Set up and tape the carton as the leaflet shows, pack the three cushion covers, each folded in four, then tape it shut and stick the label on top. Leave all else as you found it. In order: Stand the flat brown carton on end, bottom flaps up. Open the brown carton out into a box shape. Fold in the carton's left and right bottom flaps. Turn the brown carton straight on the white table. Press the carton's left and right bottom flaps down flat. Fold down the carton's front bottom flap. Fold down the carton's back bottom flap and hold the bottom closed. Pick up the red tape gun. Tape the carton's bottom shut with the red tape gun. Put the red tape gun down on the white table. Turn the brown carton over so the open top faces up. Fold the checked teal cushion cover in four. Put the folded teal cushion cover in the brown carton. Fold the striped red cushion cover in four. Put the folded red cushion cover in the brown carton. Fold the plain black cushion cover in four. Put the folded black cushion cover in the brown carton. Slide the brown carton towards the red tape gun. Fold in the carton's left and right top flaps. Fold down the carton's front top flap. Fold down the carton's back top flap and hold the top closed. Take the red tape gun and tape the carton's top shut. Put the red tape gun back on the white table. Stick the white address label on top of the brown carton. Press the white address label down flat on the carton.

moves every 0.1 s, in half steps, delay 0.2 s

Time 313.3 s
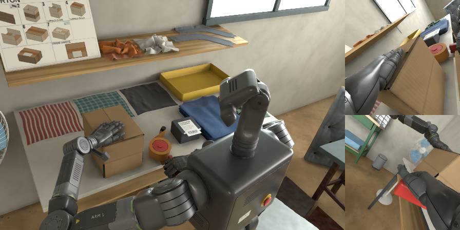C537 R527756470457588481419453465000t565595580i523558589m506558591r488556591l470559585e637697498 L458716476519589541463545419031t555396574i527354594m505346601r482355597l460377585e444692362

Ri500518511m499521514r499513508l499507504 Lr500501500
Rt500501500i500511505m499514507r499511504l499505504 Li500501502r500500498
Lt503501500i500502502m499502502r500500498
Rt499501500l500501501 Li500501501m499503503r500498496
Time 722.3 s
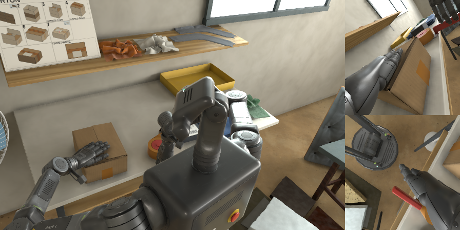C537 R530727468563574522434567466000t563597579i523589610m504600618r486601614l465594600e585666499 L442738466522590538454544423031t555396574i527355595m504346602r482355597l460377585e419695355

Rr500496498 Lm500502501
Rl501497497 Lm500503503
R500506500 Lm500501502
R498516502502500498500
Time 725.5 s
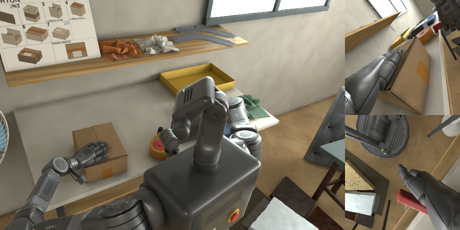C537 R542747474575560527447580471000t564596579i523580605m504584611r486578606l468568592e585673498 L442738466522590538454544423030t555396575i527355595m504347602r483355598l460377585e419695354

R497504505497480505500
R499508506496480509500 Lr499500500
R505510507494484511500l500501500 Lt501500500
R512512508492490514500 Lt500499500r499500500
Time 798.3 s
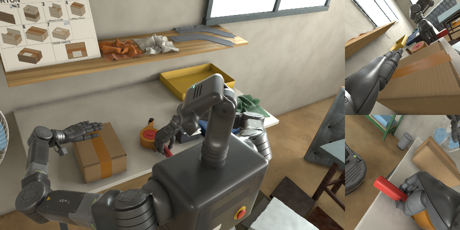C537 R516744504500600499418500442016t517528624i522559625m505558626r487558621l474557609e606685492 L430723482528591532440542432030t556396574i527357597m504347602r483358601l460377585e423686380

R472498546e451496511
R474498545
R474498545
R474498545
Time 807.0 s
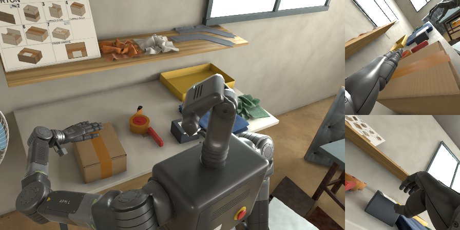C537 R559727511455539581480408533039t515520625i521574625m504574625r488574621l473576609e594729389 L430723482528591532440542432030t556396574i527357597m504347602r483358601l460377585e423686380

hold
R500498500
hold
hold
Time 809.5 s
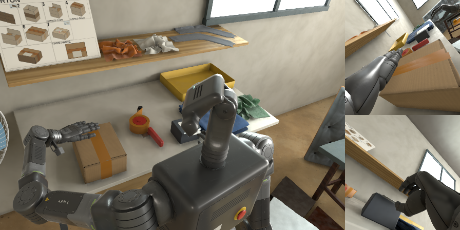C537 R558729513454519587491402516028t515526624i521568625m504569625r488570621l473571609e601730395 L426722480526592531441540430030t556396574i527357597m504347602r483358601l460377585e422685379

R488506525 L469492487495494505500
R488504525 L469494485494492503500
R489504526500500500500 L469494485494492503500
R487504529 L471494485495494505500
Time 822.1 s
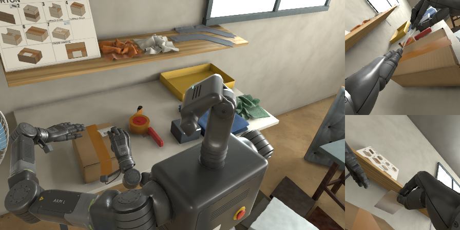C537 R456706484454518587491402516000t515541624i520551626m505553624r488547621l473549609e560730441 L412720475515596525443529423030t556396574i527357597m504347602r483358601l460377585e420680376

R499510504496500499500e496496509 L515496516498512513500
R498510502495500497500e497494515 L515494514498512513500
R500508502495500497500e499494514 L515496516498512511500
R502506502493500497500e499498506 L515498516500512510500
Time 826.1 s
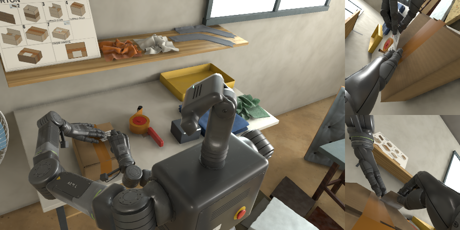C537 R455714485458540581481408535000t515540624i521551626m504553624r488547621l473549609e560730441 L423730488493597521416506446030t556396574i527356596m504346601r483358601l460377585e428678395

Rt500499500i500504501m500503500r500503500l500503500 Lm501501501
Rt501495500i500509501m500506501r500507500l499507500
Rt501491500i500514501m500509501r500512501l499510500 Lm501502501
Rt501490499i500511500m500506501l500508500 Lm501502502
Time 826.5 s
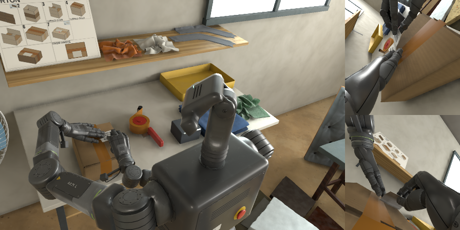C537 R455714485458540581481408535001t515538625i521552626m504556624r488551620l473552609e560730441 L423730488493597522416506446030t556396574i527356597m504346602r483358601l460377585e428678395

Rt500492499m500502500r499506501l500507500 Li501501501m501501500
Rm500500501l500505500
Ri500500499 Lm501500499
Rt501500500r500501500 Li500501501m501500499
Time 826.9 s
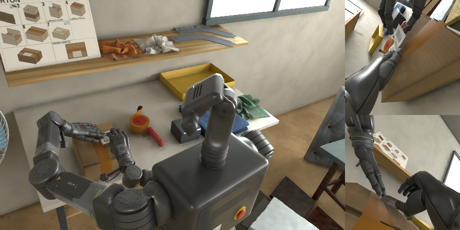C537 R455714485458540581481408535021t515527624i521563626m504563625r488562622l472564609e560730441 L423730488493597522416506446029t556396574i527357597m504348603r483358601l460377585e428678395

Rt501501501 Lm501500498
Rt501502501 Li500501500m501499497
Rt500503500 Lm501498496
R504498499t500503500 Lm501498495
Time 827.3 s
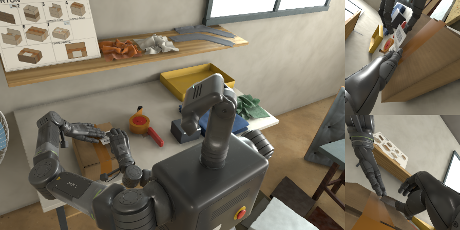C537 R455714485458540581481408535021t515527624i521562625m504563626r487563622l472565609e560730441 L423730488493597522416506446029t556396574i527357597m504347603r483358601l460377585e428678395

R507498493498500500500 Li500500501m501497494
R512498486498500498500t500502500 Li501500500m501497494
R513496481498500498500 Li501501502m500500499
R513494479498500498500 Li500503503m499502503
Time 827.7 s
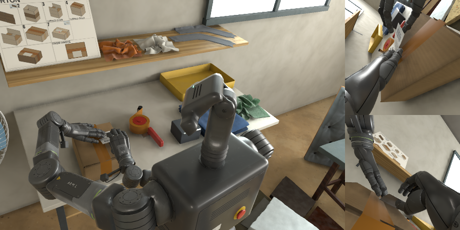C537 R456715484458541581481409536018t515529624i521562625m504563626r488563622l472565609e560730440 L423730488493597521416506446032t556396574i527355595m505345598r483358601l460377585e428678395

R513494479496500499500 Lm499502504
R513492481e503504495 Li499504504m499503504
R511492484496500499500e503502504 Li499503504m500502503
R511492484e503500506 Li500502503m500501502
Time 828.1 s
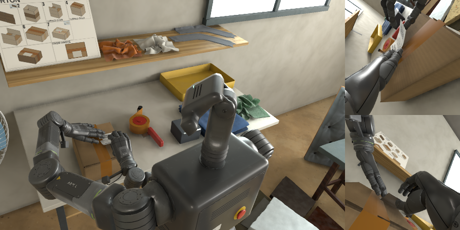C537 R458714480458543580480410538017t515530624i521562625m504563626r488563622l472565609e562731438 L423730488493597521416505446031t556396574i527355595m504345600r483358601l460377585e428678395

R511490484496500499500e501500506 Li500503504m500500501
R511490484495500497500e501500506 Li499504505m500501502
Re499498504 Li499504505m500502502
Lm500501501
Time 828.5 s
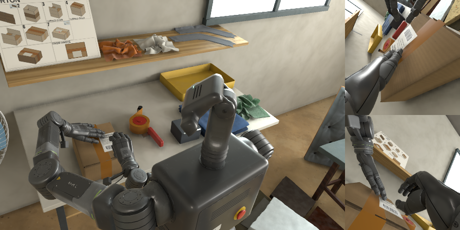C537 R460712476459546578478411541017t515531624i521562625m504563626r488563622l472565609e563731438 L423730488493597521416506446031t556396574i527355595m504345600r483358601l460377585e428678395

Lm500501501
Lm500502502
Ri500501500
Rt514505500i501514502m500505502r500501500
Rt538522492i502539498m500528505r499512503l499504500
Rt547540477i504560486m500558498r497541501l495516500
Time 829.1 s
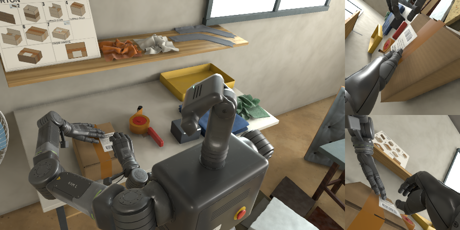C537 R460712475459547578478412541017t516531624i521564625m504563626r488563622l472565609e563731439 L423730488493597521416506446030t556396574i527356596m504347602r483358601l460377585e428678395

Rt533552462i505561472m501569484r496567486l489540490
Rt502553457i503534480m501551478r497561476l489546481
Rt491533472i501514489m501531479r498533479l493532482
Rt493514487i501507493m500514488r499513488l499514489
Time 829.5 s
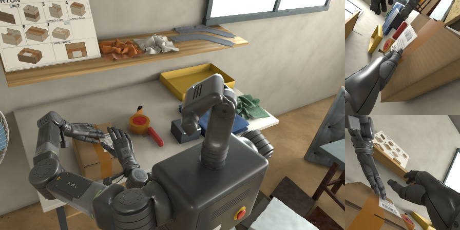C537 R460712475459547578478412541039t567569602i525625613m504621625r484608622l466586608e563731439 L423730488493597521416506446030t556396574i527356596m504347602r483358601l460377585e428678395

Rt494505497m500507493r500506494l501506494 Li499503503
Ri500503496m500503496r500504496l500505494
R502500498495500497500t496501501m500503496 L500496500m500501502
R500502498491500494500t498500501r500502497 L500488500i499504504
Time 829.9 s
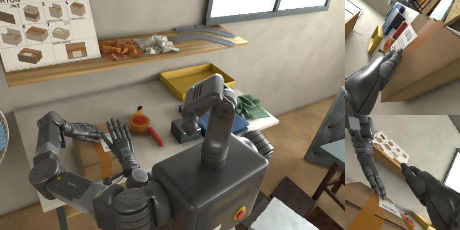C537 R460712475459547578478412541029t560602574i527642598m504651605r482644599l461619589e563731439 L423730488493597521416506446030t556396574i527356596m504347602r483358601l460377585e428678395

R499504496484500491500r500502498e491496504 L500480498m500502502
R499506496479498487500e487492517 L502474498498498500500i500502502m500500499
R501506496479498484500r500502498e484490523 L502474498i501498498
R503508495477498484500r500501498e484488525 L502480498i501497497
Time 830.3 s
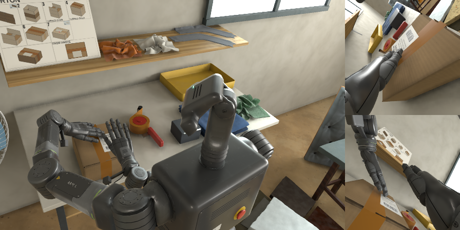C537 R460713475461554575474416547028t555604575i527643597m504651605r483644599l460623585e561731438 L423728488492598521416505446028t556396574i526360600m504348604r483358601l460377585e427677395

R503508495477498484500e483486528 L499488494498498498500
R506508497477498484500e484486525 L496494491500496498500
R508508497477498484500r500501498e487490517 L489498482501490496500
R509508494479498484500e487490517 L483498475503486493500
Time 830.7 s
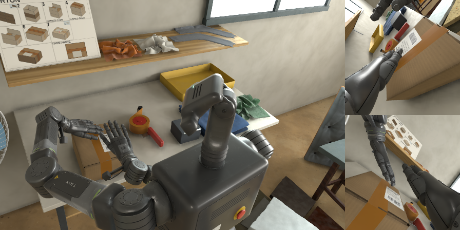C537 R460716473468571562463430561028t555604575i527643597m504651605r483644599l460623585e557728445 L422724487493598519417505444029t556396574i527357597m504347602r483358601l460377585e426675394

R509508492479496484500e485488521 L478498469503484491500
R509510496477498484500e487488517 L476500466504484489500
R510510498477498484500r499503497e484488515 L478502467504482489500
R509512496479498484500e484488513 L480504467504482489500
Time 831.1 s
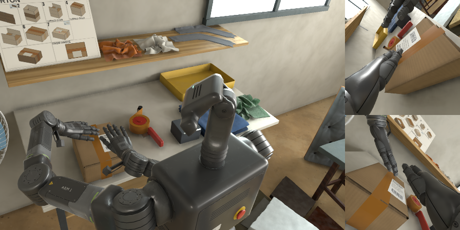C537 R462719472477584549454446571028t555604575i527643597m504651605r483642601l460623585e555725449 L418724482496598521424510436029t556396574i527357597m504347602r483358601l460377585e422677385

R508512499481500483500r499503496e483486517 L482512469506480487500
R506514501481500483500r500502497e484482521 L482520471507480484500
R504518501483500487500r500500499e488488514 L487534476504486489500
R504524501486500488500r500499501 L491538483503490493500
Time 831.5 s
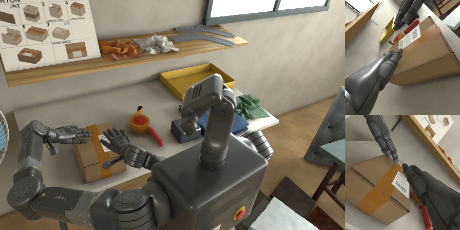C537 R464723471487593535448464577028t555604575i527643597m504651605r482645597l460623585e551722452 L413727475502597524435520427029t556396574i527357597m504347602r483358601l460377585e420681375

R504524499490500492500 L496536491
R504520499495500497500 L499526496
L502512500
R502502500498500500500 Lm500501502r500497496
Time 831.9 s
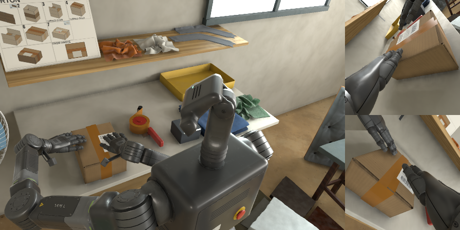C537 R464728471494596526445475580028t555604575i527643597m504651605r482645597l460623585e551722453 L411734472505596526441524423029t556396574i527357597m504347602r483358601l460377585e420685372

L504504499498500500500
Lr500497496
Lr500497495
Li500502502r499497495
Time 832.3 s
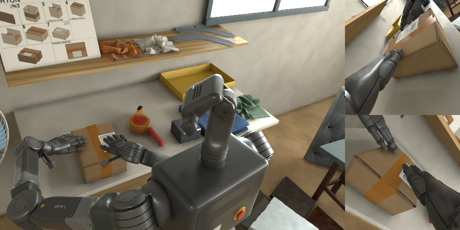C537 R464729471495597525445476580028t555604575i527643597m504651605r482645598l460623585e551722452 L411735472506596528441526423031t556396574i527356596m504346601r483357600l460377585e421686372

R501498506 Lr499497495
R497500515 Li500502503r500501500
R496504521
R496508523 Lr500499498
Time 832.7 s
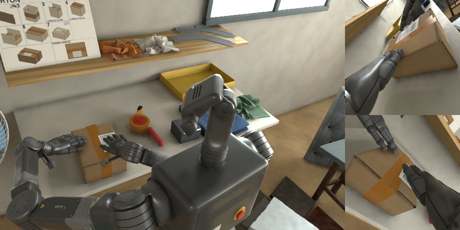C537 R464729472494597525445476580028t555604575i527643597m504651605r482645598l460623585e551722453 L411735472506596528441526423031t556396574i527356596m504346601r482357600l460377585e421686372

R495514519 Lr500497497
R498518513 Li500502502m500501501r500497496
R501516506 Lr500497496
R502508502 Lr500497496
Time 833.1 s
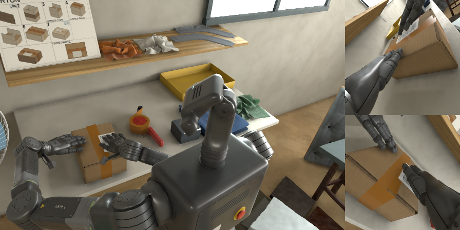C537 R462732476495597525445476580028t555604575i527643597m504651605r482645598l460623585e551722454 L411735472506596528441526424031t556396574i527356596m504346601r483357600l460377585e421686372

R500502502m500502497 Lm500502502r500499498
R499500504m500502497 Lr500500499
R497498507m500502497 Li500503503m500503502
R496500509m500502496 Lm500502502r500498497
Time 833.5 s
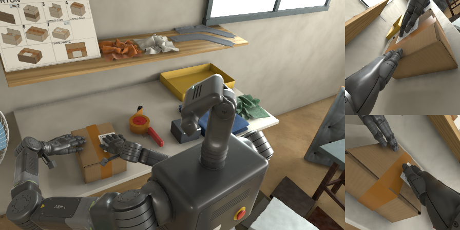C537 R462734477494597526445476580029t555604575i527643597m504652604r482645598l460623585e552722454 L411735472506596528441526423030t556396574i527356596m504346601r483358601l460377585e421686372

R496500509m500502496 Lm500503503r500497496
R495498507m500502495
R495498507 Lm500503504r499497495
R497498507m500501497 Lr499496495
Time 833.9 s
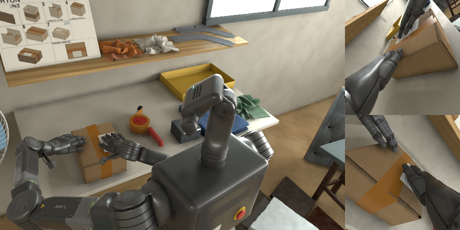C537 R461734478494597525445476580030t555604575i527643597m504653603r482645598l460623585e551721454 L411735472506596528441526424030t556396574i527357597m504347602r483358601l460377585e421686372

R499498504m500500501 Lr499496494
Rm500498503 Lm501502503
Rm500499502 Lr500497496
Li500502503r500498498
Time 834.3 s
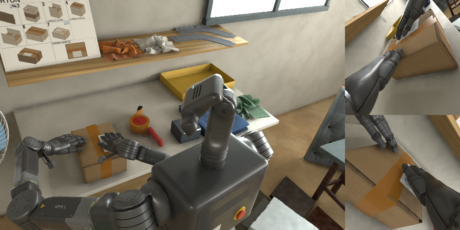C537 R460734479495597525445476580030t555604575i527643597m504654601r482645598l460623585e550721454 L411735472506596528441526424030t556396574i527357597m504347602r482356599l460377585e421686372

Lm500501501
R500496500498502500500e495494505 Lm500502502r500498497
R496494499496504501500e489490508 Lm500501501r500498497
R493492495494504501500e485488505 L502504500495502505500i500503503m500502502r500500499
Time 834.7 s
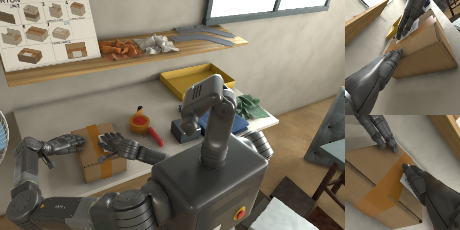C537 R460734479495597525446476581030t555604575i527643597m504653602r482645598l460623585e550721455 L411735472506596528441526423030t556396574i527356597m504346602r482355597l460377585e421686372

R491494494492506501500 L502504500493502507500r500501501
R491496496492506501500 L502504500493500507500i500502503
R493502497 L502506498493500507500i500503504m500503503
R498508500 Li500503503m500504504
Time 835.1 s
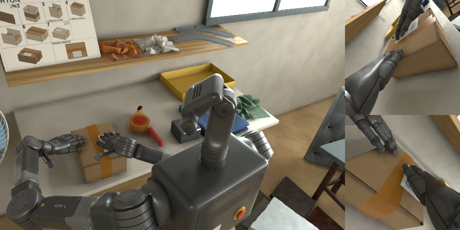C537 R458733478495598521449480583030t555604575i527643597m504653602r482645598l460623585e548719455 L411735472504596527440524424031t556396574i527356596m504346601r482355597l460377585e421685372

R500512500 L504506499493500505500
R502510502 L502508500i500503503
R502508502m501498503 Li500505505
Lm501505505
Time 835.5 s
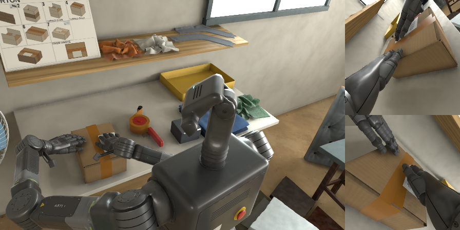C537 R457734478494598520450479584031t555604575i526644596m503655600r482645597l460623585e547719454 L411734472503597526440522423031t556396574i527355595m504346600r482355597l460377585e421685372

Ri501499502m502497504 Li500505506
R504506497m502496504 Lm501505506
R508506490i501498503m502496505e503500504 Lm501504505
R511504484e505502503 Li500506506
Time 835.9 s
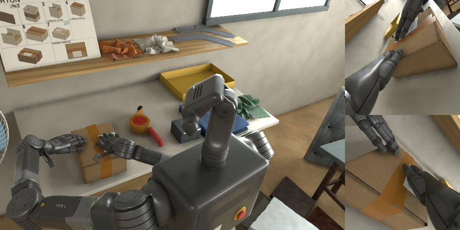C537 R457734478494598521450479584032t555604575i527645595m504656600r482645597l460623585e547719454 L411734472503597526440522423031t556396574i527355595m504346600r482355597l460377585e421685373

R513504479i500496504e504502501 Lm500505506
R513504479i500495505m501497504e504502499 Lm500506507
R513506479i500497503e504502499 Li500506507
R513506479i500498502m501496504e504504499 Li500506507
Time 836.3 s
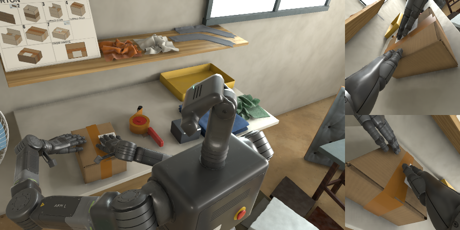C537 R458734475493598521450479584031t555604575i527644596m505656600r482645597l460623585e548719455 L411734472503597526440523423030t556396574i527356596m505346601r482355597l460377585e421685372

R513506479m500495505e504504499 Le497490505
R513506479m500496504e504504497
R513506481m500494506
R513506481i500497503m500493507
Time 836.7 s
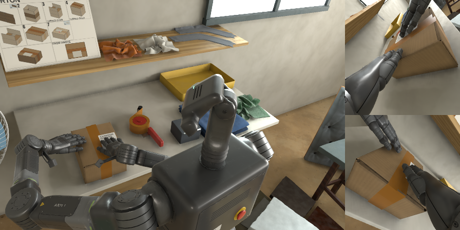C537 R460734470493598521450479584031t555604575i527644596m505655600r482645597l460623585e549720455 L411734472503596526440523423030t556396574i527356597m504347602r482355597l460377585e420684372

R513506479
R513506479i500497503
R513506479i500497504m500493507
R512506477i500496504
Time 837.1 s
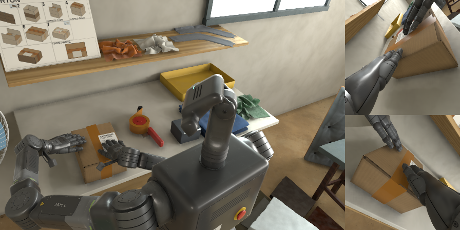C537 R462734466493598521450478584030t555604575i527644596m504654600r482645597l460623585e550721453 L411734472503596526440523423030t556396574i527357597m504347602r482355597l460377585e420684372

R512506477i500497504e502500502
R513506479m501493507e501498506
R513506481
R513508479
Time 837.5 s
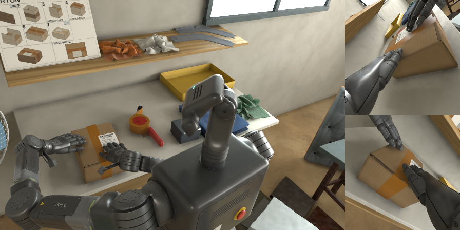C537 R464734462493597521450478584030t555604575i527643597m503653601r482645597l460623585e550722453 L411734472503596526440523423030t556396574i527357597m504347602r482355597l460377585e420684372

R513508479
R513508479i500497503m502494507
R513506479
R509506482
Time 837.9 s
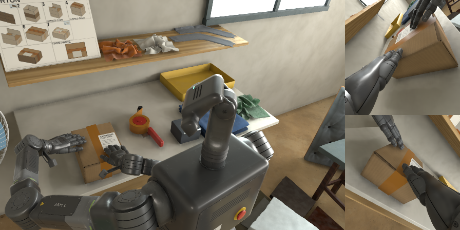C537 R466734459493597521450478584030t555604575i527644597m504653601r482645597l460623585e551722452 L411734472503596526440523423030t556396574i527357597m504347602r482355597l460377585e420684372

Rm501493508
hold
hold
R504498499e497494509
R504488501m502493508e493488516
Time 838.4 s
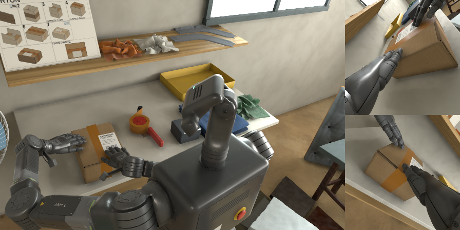C537 R467734456493597521450478584030t555604575i526643597m504654601r482645597l460623585e551723451 L411734472503596526440523423030t556396574i527357597m504347602r482355597l460377585e420684372

R502478510i501498502e491488516
R499474518496500501500i500501499e490488514 L502512498
R495476529496502503500i500502497e494490513 Li499506506
R491484538499504504500i500502497m499504495e497496505
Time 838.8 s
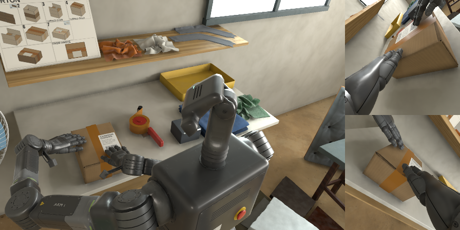C537 R467731457494598520450480584026t555604575i527641600m506648608r482645597l460623585e550721454 L411734472503596526440523423030t556396574i527357597m504347602r482355597l460377585e420684372

R489492543m498506494
R489496541501502504500m499505494e501502496
R489496543e502502500 Li500505506
R491500542
